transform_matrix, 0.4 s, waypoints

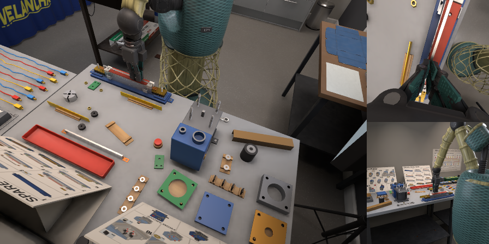R 493 -380 85, 0 -1 -100, -82 57 0, 5. Base. Camera 1212 -364 668, -60 18 -78, 19 98 8
matrix: -0.569 -0.822 -0.002 0.493 -0.822 0.569 -0.007 -0.380 0.006 -0.003 -1.000 0.085; gripper: 0.005
base: 0.000 0.000 0.000

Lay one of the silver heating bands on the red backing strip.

matrix: -0.572 -0.820 -0.002 0.493 -0.820 0.572 -0.007 -0.380 0.006 -0.002 -1.000 0.079; gripper: 0.000
